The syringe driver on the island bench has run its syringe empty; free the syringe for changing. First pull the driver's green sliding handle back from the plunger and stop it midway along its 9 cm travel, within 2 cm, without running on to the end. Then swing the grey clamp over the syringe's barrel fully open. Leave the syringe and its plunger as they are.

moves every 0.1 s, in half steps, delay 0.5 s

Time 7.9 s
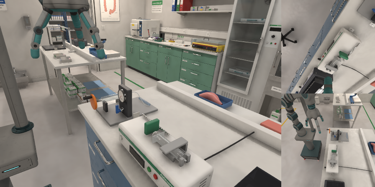C524 R452524385500600500583500556185t500394679i591553679m409553679e351488378

hold
R506504500
R515512498501500498500
R533526494503500497500
R553540491504500493500
R568554490505500491500
R575558488505500489500
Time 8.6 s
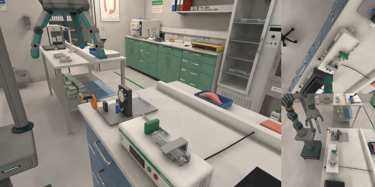C524 R452524385500600500583500556185t500394679i591553679m409553679e351488378

R581562488507500490500
R581562488507500490500
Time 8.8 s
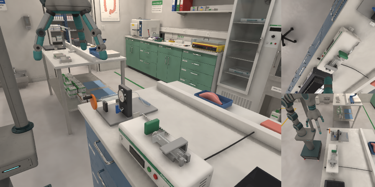C524 R454526384501600500583499556185t500394679i591553679m409553679e351488378

R582564486506502487500
R581562488506502487500
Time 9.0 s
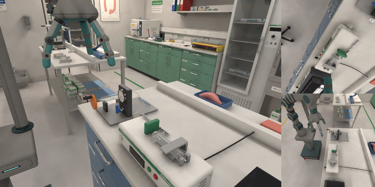C524 R461531383503600502583496556185t500394679i591553679m409553679e355489378

R581562488506500487500
R583564488506500487500
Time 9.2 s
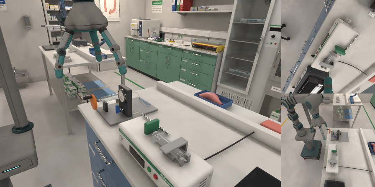C524 R470538382506600505582492556185t500394679i591553679m409553679e359490378

R581562488506500487500
R581564488507500490500
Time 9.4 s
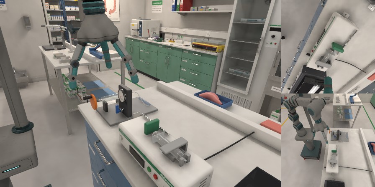C524 R479545381509599507582488556185t500394679i591553679m409553679e365491379

R578560486505500489500
R573556489505502489500
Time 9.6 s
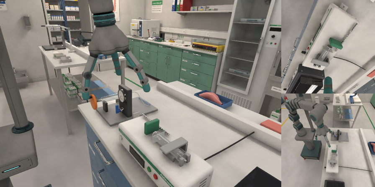C524 R488552380513599510582484555185t500394679i591553679m409553679e370493378

R557542493505502489500
R537528495
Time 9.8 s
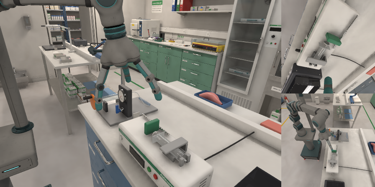C524 R497559378517598512581479554185t500394679i591553679m409553679e377496378

R520512498502500494500
hold
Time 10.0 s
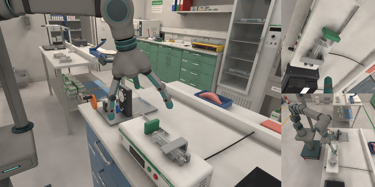C524 R506566377520597514581476554185t500394679i591553679m409553679e383500378

R503500499
hold
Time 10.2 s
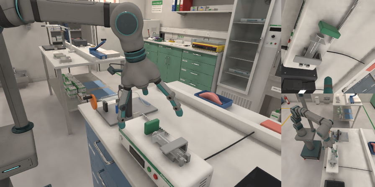C524 R513572376523596516580472553185t500394679i591553679m409553679e389503377

hold
Rt500509504i496498502m504498502
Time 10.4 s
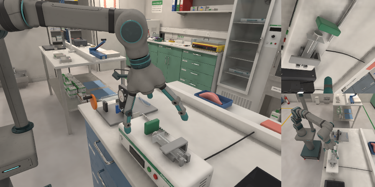C524 R516574375525595517580470553185t500394679i591553679m409553679e392506377

Rt500545512i479490509m521488509
Rt500584508i454478512m544474512
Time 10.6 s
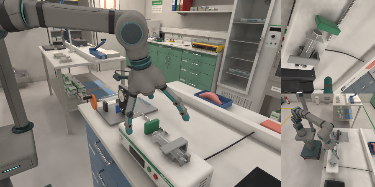C524 R517574375526595517579469553185t500394679i591553679m409553679e393506377

Rt500609486i442471509m555467509
Rt500592470i449474502m549471502
Rt500551475i469484498m530482498
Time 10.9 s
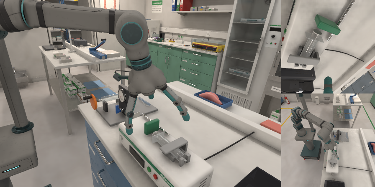C524 R517575375526595517579469553185t500394679i591553679m409553679e393506377

Ri490496499m509494499
Rt500505496i499499499m501499499
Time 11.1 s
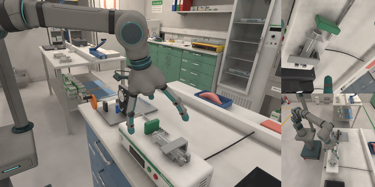C524 R517575375526595517579469553173t500410685i586550682m414549682e393506377

Rt500496503i497496490m504498490
Rt500485509i495493469m507497469
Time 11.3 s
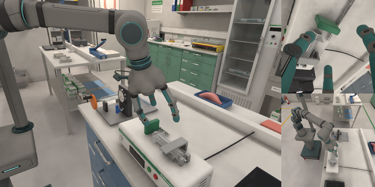C524 R517575375526595517579469553076t500479688i551534691m447530691e393506377

Rt500471516i501496450m500501450
Rt500475513i507501458m494504458
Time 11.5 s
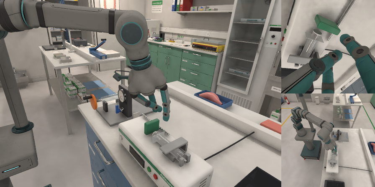C524 R517575375526595517579469553041t500527666i525520690m472515690e393506377

Rt500484508i507504473m493505474
Rt500494502i505503494m496503494
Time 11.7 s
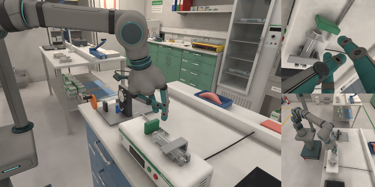C524 R517575375526595517579469553041t500530663i523520690m474514690e393506377

Rt500498500i503501496m498502496
hold
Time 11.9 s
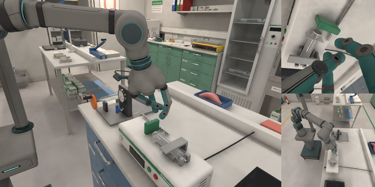C524 R517575375526595517579469553024t500525667i516513677m482510677e393506377

R503504503
R509514505m499500499
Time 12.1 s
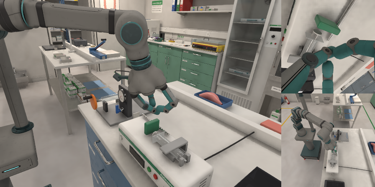C524 R517575375526595517579469553015t500506677i519511643m480511642e393506377

R513526506
R515534507500498500500
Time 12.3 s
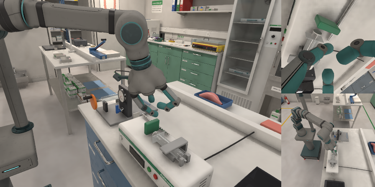C524 R517575375526595517579469553018t500501679i523514635m476513635e393506377

R511534505
R506532502
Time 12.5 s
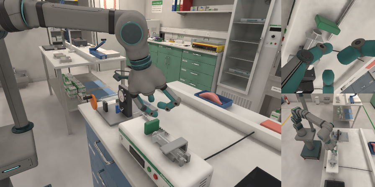C524 R517575375526595517579469553018t500500679i524514634m476514634e393506377

R502528501
R499528502
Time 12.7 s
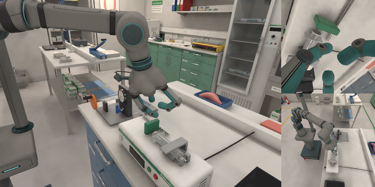C524 R518575376526595517579469553018t500500679i525514632m476515632e394506377

R494522505
R493512508
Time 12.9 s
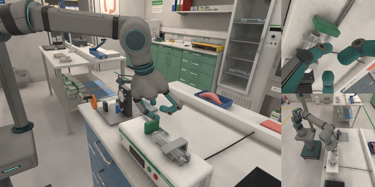C524 R519580377526595517579469553019t500500679i525514632m475514632e395508377

R491502514
R488502517
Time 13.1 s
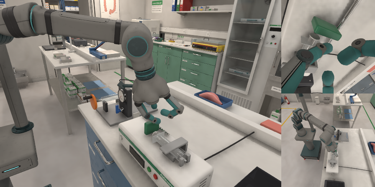C524 R520583377526595517579469553019t500500679i525514632m475514632e396509377

R485500521
R482500524
